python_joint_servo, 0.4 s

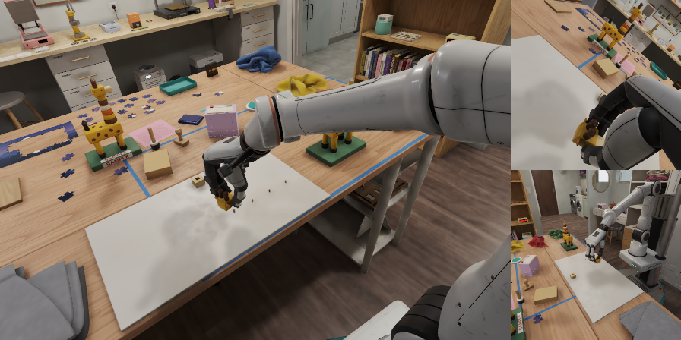R joints -7 -11 128 8 28 -27, 546 105 85, 4 3 -100, 96 27 5, 24, tips 20 39 177, 34 86 178, 9 84 178, -14 59 81, -31 59 73. Torso joints 286. Base. Camera 36 286 586, 69 -36 -63, -50 -86 -7
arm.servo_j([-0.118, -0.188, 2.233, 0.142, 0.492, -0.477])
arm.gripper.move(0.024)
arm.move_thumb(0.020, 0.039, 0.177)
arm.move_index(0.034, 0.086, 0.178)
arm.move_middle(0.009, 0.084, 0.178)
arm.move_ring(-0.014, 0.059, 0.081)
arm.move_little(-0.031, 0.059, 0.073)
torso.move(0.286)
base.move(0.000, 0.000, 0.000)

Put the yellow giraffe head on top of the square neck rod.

arm.servo_j([0.120, -0.187, 2.117, 0.232, 0.698, -0.807])
arm.gripper.move(0.010)
arm.move_thumb(0.023, 0.066, 0.169)
arm.move_index(0.032, 0.073, 0.174)
arm.move_middle(0.008, 0.074, 0.173)
arm.move_ring(-0.014, 0.061, 0.079)
arm.move_little(-0.030, 0.059, 0.073)
